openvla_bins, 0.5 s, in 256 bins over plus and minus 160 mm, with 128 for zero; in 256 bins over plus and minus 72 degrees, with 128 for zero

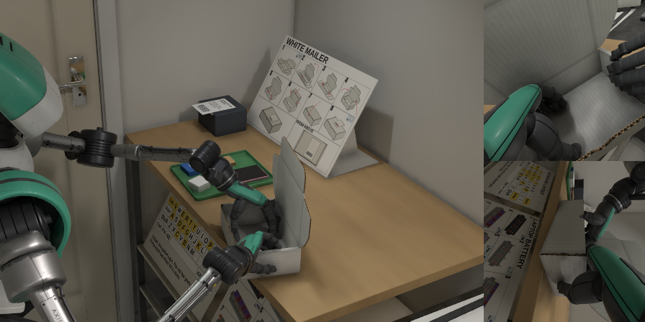R 65 235 1624, 70 44 57, -23 -61 75, 5, tips 15 45 123, 21 64 124, 4 66 124, -11 69 121, -27 70 109. L 29 176 1748, 5 97 22, -100 6 -6, 67, tips 15 -6 124, 21 -87 125, 4 -88 125, -13 -88 122, -27 -90 109. Base. Camera 1834, 2 -88 -48

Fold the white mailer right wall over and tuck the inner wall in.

127 128 127 128 128 128 0 128 128 128 128 128 128 128 128 128 128 128 128 128 128 128 126 127 128 128 128 128 177 128 128 128 128 128 128 128 128 128 128 128 128 128 128 128 128 128 128
